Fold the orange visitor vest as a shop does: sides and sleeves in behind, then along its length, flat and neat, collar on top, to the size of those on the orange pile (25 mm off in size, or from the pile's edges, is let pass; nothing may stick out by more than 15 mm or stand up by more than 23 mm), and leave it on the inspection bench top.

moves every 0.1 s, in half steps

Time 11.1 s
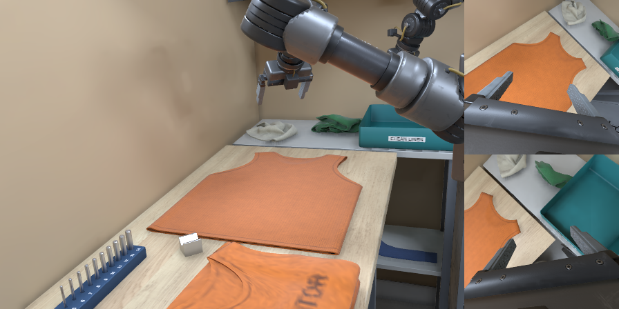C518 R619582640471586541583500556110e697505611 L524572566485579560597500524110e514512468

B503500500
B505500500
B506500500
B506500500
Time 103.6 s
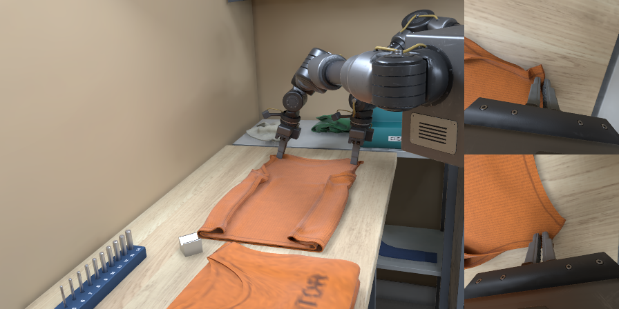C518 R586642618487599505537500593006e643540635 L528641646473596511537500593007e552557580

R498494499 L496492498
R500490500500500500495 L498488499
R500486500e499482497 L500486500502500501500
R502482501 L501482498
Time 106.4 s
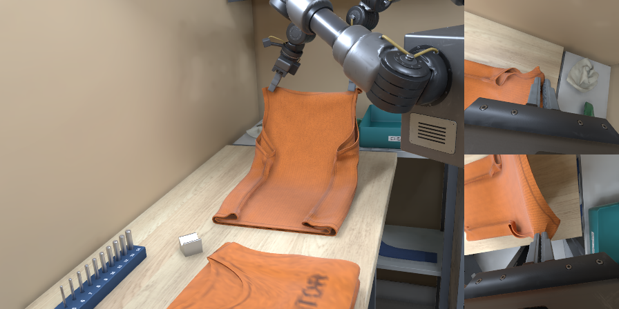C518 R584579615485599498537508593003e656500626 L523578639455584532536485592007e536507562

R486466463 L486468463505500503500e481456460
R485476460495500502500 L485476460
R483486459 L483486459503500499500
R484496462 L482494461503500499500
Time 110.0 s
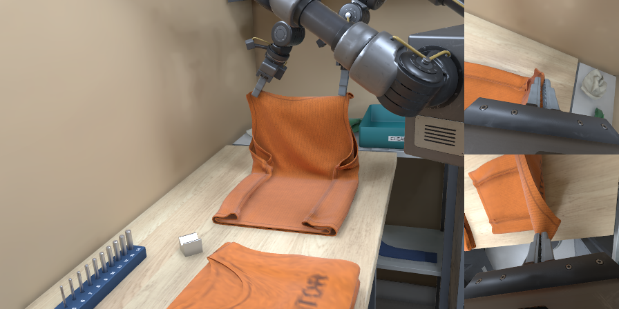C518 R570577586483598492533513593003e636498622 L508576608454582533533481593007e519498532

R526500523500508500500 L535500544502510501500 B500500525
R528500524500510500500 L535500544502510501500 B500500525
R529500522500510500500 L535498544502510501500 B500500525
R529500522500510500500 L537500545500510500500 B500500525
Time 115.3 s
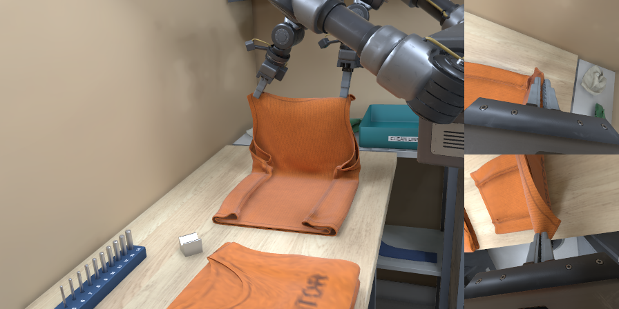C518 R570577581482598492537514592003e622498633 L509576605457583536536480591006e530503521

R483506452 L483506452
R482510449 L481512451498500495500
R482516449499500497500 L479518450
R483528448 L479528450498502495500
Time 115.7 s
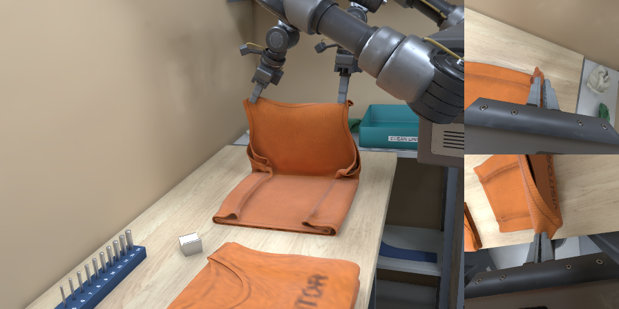C518 R566579571484598492536514592003e613498626 L505578595459584535536479591006e523503513

R482536449500500496500 L479536450
R482542449e449516456 L481544451498502495500e466514461
R482546449499500497500 L481546451
R484546450499500497500 L482546449497500496500
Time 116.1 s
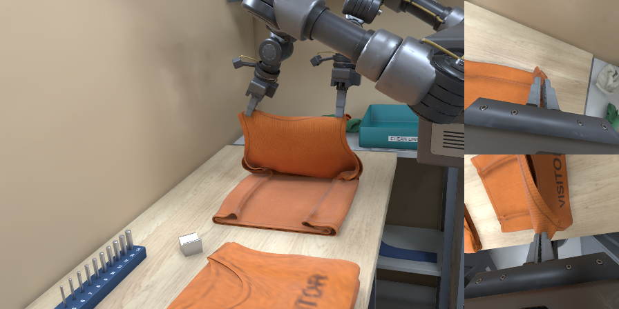C518 R563587562487599492537512592003e603502618 L501586586462586535536479591006e516505505

R483544452 L483544452497500496500
R484542455 L484542455498502495500
R484540455498500499500 L483542456
R486538458 L484540457499500497500
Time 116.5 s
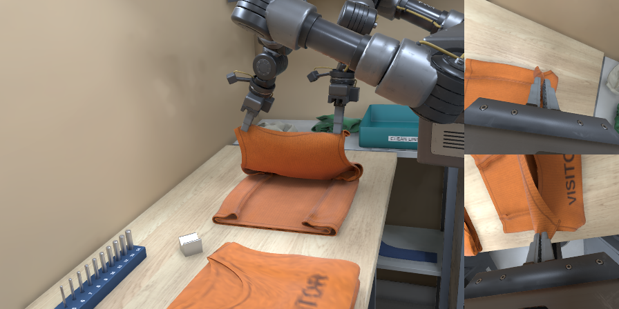C518 R559596552488599491537512592003e594508611 L498595577465587534536479591006e510510498

R487536461 L486536463499500497500
R489536467 L489534467497500496500
R489532469 L489532469
R491528475 L489528474499500497500
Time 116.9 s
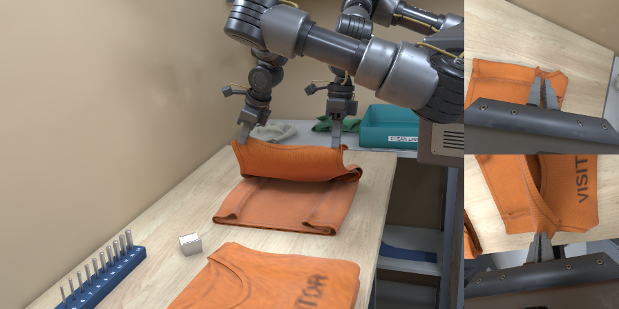C518 R557603545489599491537513592003e588513604 L495602570466588533536480591007e506514493

R492524477 L490526476
R494522481 L492522482
R497516485 L494516485500502500500
R498510492 L498508492
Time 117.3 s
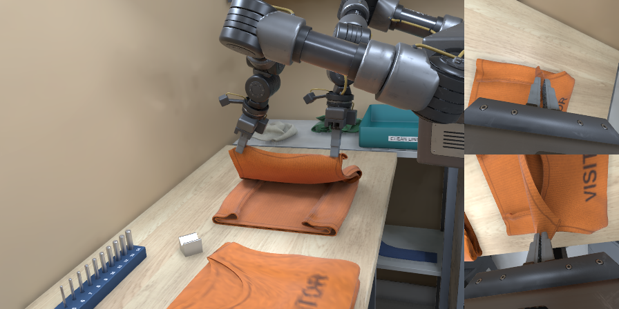C518 R555607542489599491537513592003e585516601 L493606566467588533536479591006e503517490

hold
hold
hold
hold
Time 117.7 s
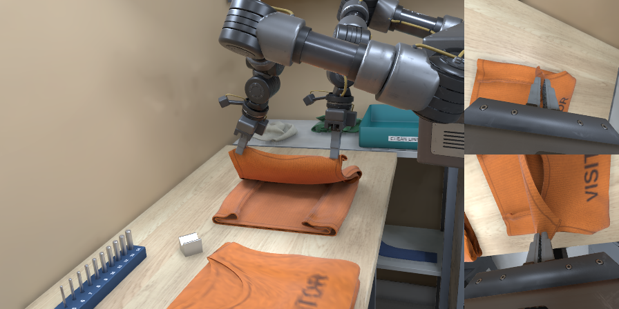C518 R555608541488599491537513592003e585517600 L494607565467589533536479591006e503518489

R502498501501500498500 L501500503 B500500501
L502500505 B500500503
R501498503 L503500506 B500500506
R503500504 L503500506500502500500 B500500509
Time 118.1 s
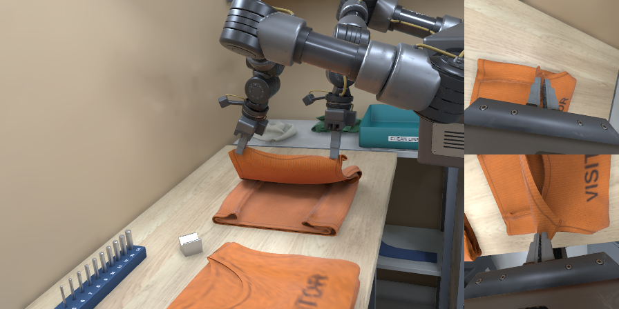C518 R555608541489599491536512593003e584516600 L493607565467589533536479591007e504518489

R503500506500502500500 L504498509 B500500511
R504500509500504500500 L506498515501504498500 B500500512
R505500512498504499500 L509498521500504500500e507496520 B500500514
R508500515498506499500 L511500526500506500500e508496523 B500500516
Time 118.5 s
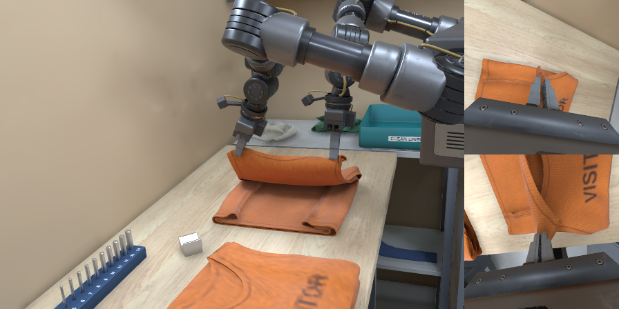C518 R554608540489599491535512593003e582516600 L492607562467589532534480592007e505518486

R508500518500506500500 L512500532500506500500 B500500518
R509500521500506500500 L513500534500506500500 B500500519
R509500521500506500500 L516500538500506500500 B500500521
R511500522500508500500 L517498541502508501500 B500500522
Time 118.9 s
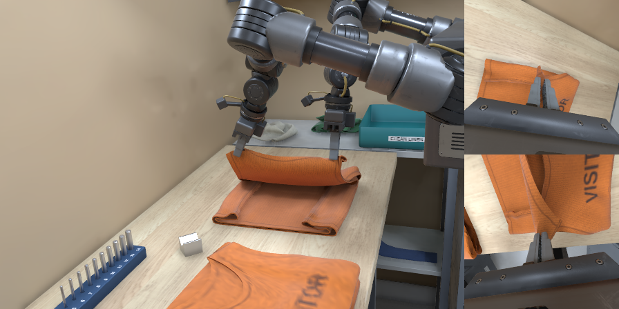C518 R554608539489599491534512593003e578517600 L492607561467589532533480592007e508518485

R511500526500508500500e510492519 L517498544502508501500 B500500523
R512498529500510500500 L518498546500510500500 B500500524
R512498529500510500500 L520500552500510500500 B500500525
R513500530500510500500 L520500552500510500500 B500500526
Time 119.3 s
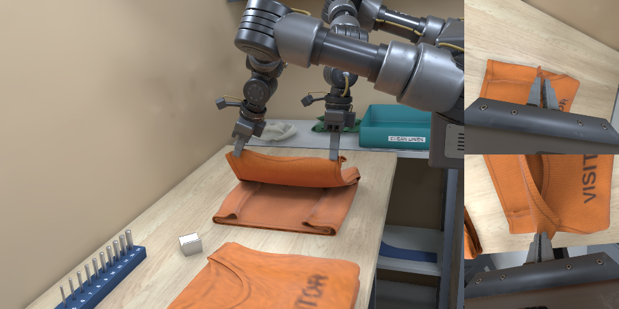C518 R554608538489599491533512593003e573515600 L492607560466589532533480592007e511519483

R513500530500510500500 L521500554502510501500 B500500526
R512500532500510500500 L522498555502510501500 B500500526
R514500533500510500500 L523500558500510500500e516502545 B500500525
R513500534500510500500 L523500558500512500500e518500546 B500500525
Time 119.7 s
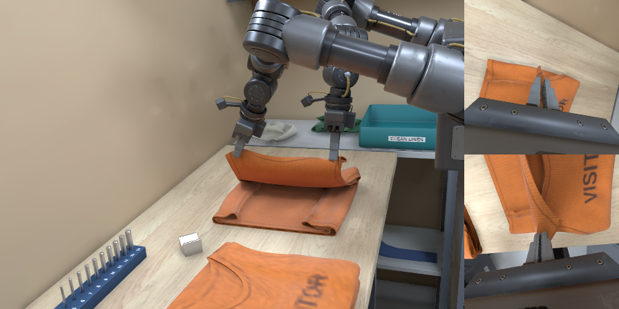C518 R554608538489599491533512594003e568515600 L492607560466589532533480592007e515520482

R513500534500510500500 L521500557500512500500 B500500524
R513498534500512500500 L521498554502510501500 B500500524
R513500530501510498500 L522498553501510498500 B500500523
R512500529501510498500 L520500552501510498500 B500500522
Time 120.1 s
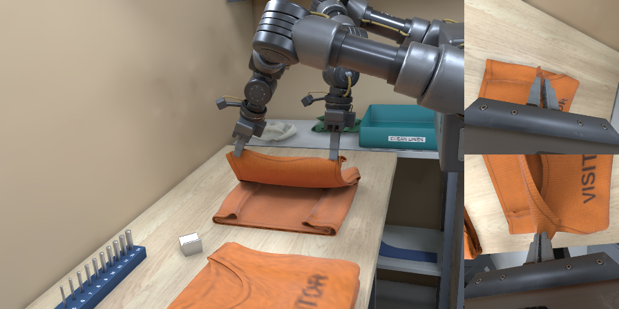C518 R554608539489599491533512593003e564515601 L492607561467589532533479592007e519521482

R513500527500510500500 L520500552500510500500 B500500521
R512500529500510500500 L519500549502508501500 B500500519
R513500527500508500500 L520498547502508501500 B500500518
R511500526500508500500 L517498544500508500500 B500500515
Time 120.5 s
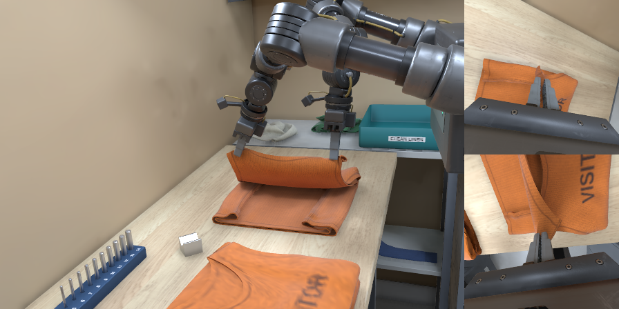C518 R554608539489599491534512593003e560515601 L492607562467589533534479592007e523522483

R511498522500508500500 L515498540500508500500 B500500513
R509498521500506500500 L515500535500508500500 B500500512
R507500517498506499500 L513500530500506500500 B500500510
R506500515 L509500525500504500500 B500500508
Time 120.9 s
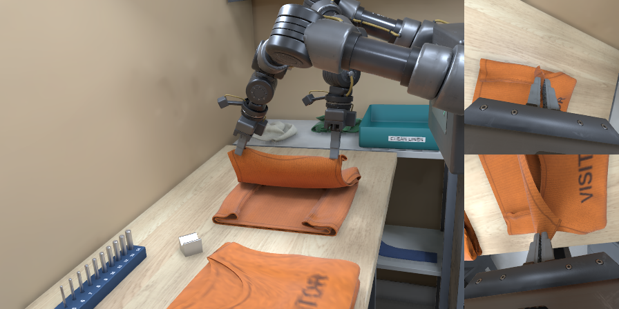C518 R555608541489599491536512593003e559515602 L493607564468589533535479591006e526523484

R507500513500504500500 L510500524502504501500 B500500505
R505500512500504500500 L507500520502504501500
R504500509500504500500 L506498515500504500500
R503500506 L506498510
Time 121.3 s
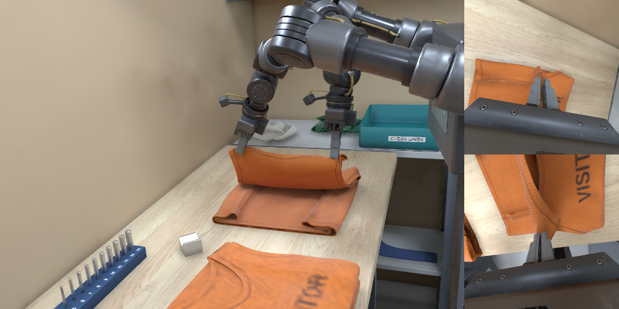C518 R555608542489599491537513592003e558515604 L494607567468589533537479591006e527524486

L505500507500502500500
R501500503 L502500505
R502500501
hold
R501500498500502500500
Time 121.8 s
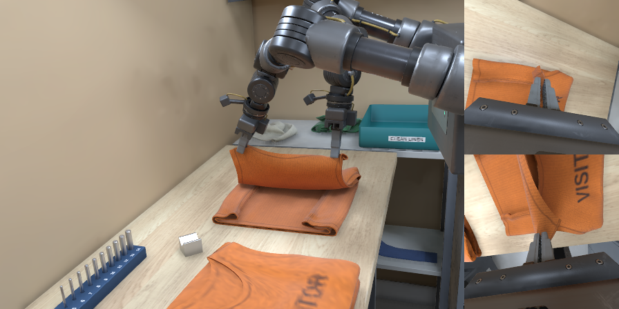C518 R556608543489599491537512592003e559515605 L494607568468589534537479590006e528524487

Re500492496
hold
L499500497
hold
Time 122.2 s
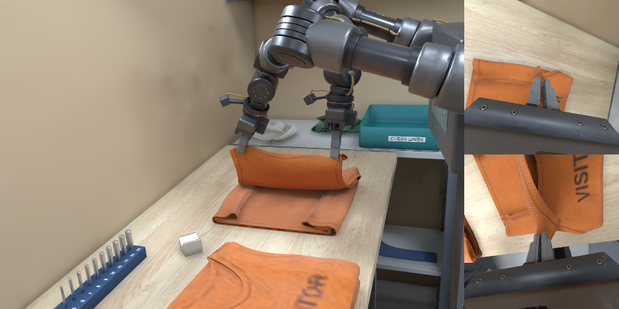C518 R556608543489599491538512592003e559514604 L494607568468589534537479590006e528524487

L500498500
hold
R499500497 L500500500
R498502492500498500500 L498504492500498500500
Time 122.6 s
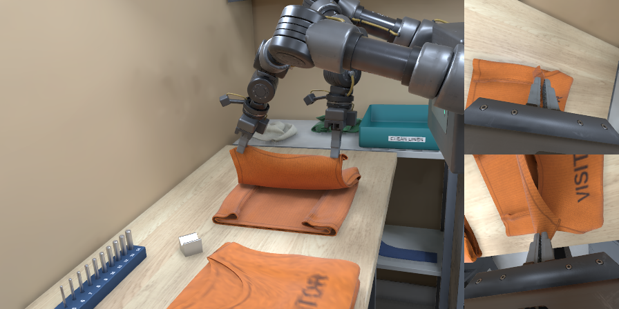C518 R556608542489599491538512592003e559514604 L494607568468589534537479590006e528524487

R496506486503496499500 L495506484
R494510481 L494508478499498497500
R492512477 L493512476
R489514474503500499500 L490514472496500498500
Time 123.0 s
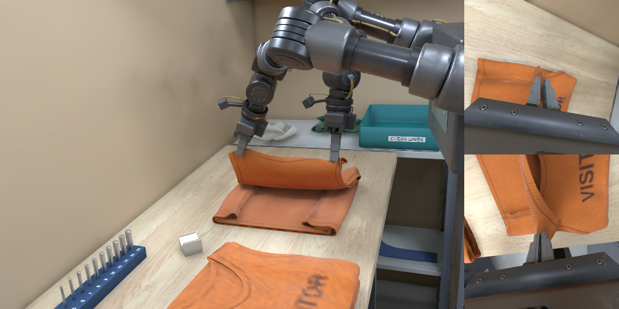C518 R554609539490599492537511592003e557515600 L493608564469589533536479591006e526525485

R488516471 L488516471496500498500
R488520468503500499500 L488518468496502498500
R489522467503500499500 L487522466496502498500
R487524466505500498500 L486524463495500497500
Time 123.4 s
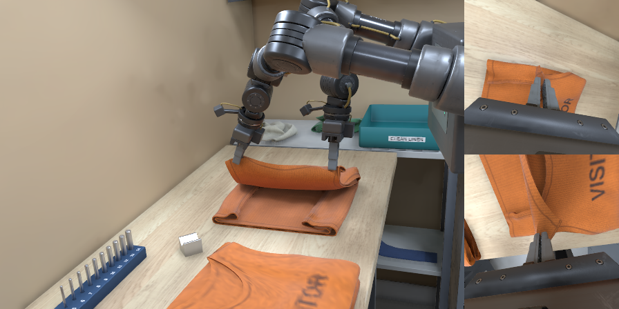C518 R552613533490599494537509593003e553518592 L491612558470590531537481591007e524526481

R486526463505500498500 L486528463493500496500
R486530463505500498500 L486530463493500496500
R485532465504500500500 L486532463493502496500
R485534465504500500500 L488534464492502498500
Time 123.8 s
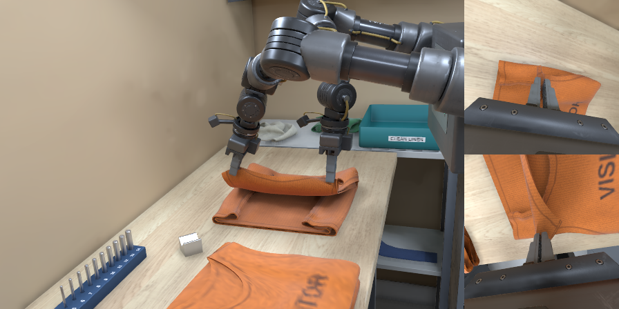C518 R549619526492600498537505593003e550523582 L488618551472592527536485592007e522529478

R487534466504500500500 L487536466492500498500
R488532468504500500500 L487536466491500500500
R487530470504500502500 L488532468491500500500
R488530471504500502500 L489530469491500500500
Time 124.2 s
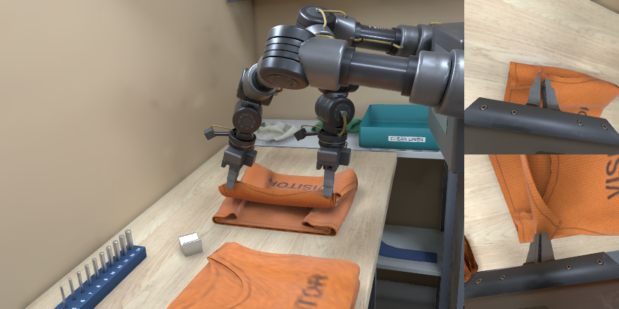C518 R546625520492600501537502593003e548528573 L485625544473594521537490592007e521532476

R489530474 L490530472492500498500
R491528475502500501500e498516465 L491530475492500498500
R492524477502502501500 L490526476494500499500
R493520480 L493522480493502501500
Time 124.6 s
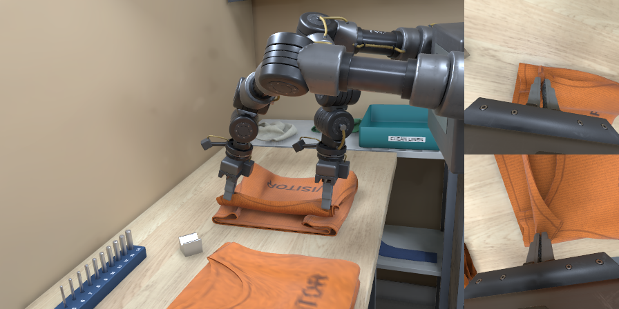C518 R544631515491600503537500593003e548532565 L483630539474595517537494593007e520536476

R493518483502500501500 L493518483
R496516486 L495516488496500500500
R498512492 L496510491
L498504495497500501500
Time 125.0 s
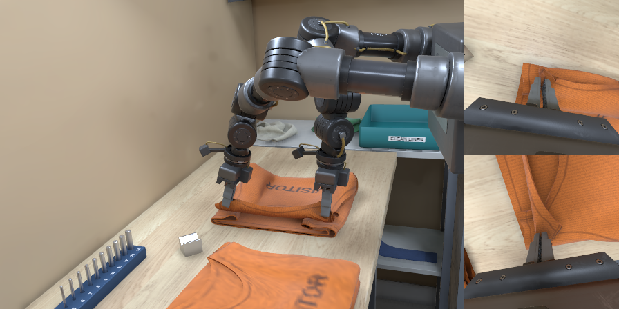C518 R543634512491599504537500593003e548534562 L482634537474596514537496593007e520538476

hold
hold
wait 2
R498500499
hold
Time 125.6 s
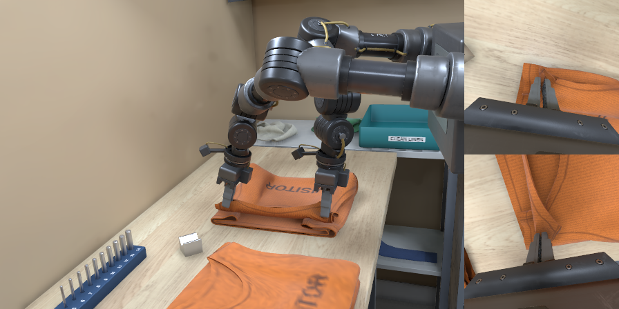C518 R543634512491599504537500593003e548534562 L482634537474596514537497593007e520537476

hold
hold
R500500500503500499500 L500502500506500497500e497496489
R502502501504500497500 L500502500513500493500
R503502499507500495500 L498500499520500493500
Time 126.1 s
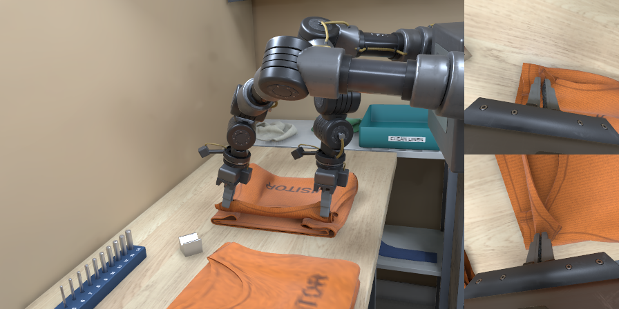C518 R543634513491599505537498593003e548534561 L482634537476595517537493593007e519537474

R503502499511500492500 L500500500524500490500
R501502498514500491500 L500502500529500488500
R502502501514500491500 L502502501531502485500
R504502502514502491500 L502502501534502484500
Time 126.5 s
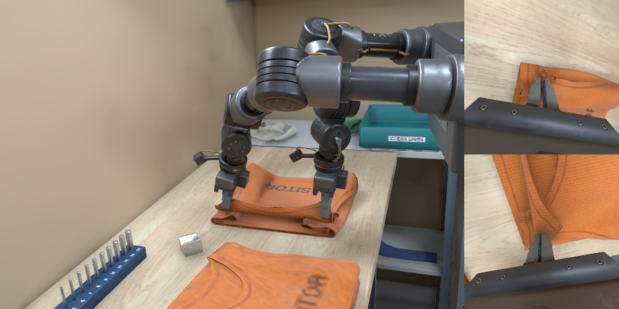C518 R543635512496599513536489592002e549534556 L482634537483593534535474590006e516541462

R504502502515502490500 L501500503536502483500
R504502502515500490500e503532470 L501502503536500483500
R504502502515500490500e497550485 L501502503535500485500
R504502505511500492500e496550491 L499502502533502486500
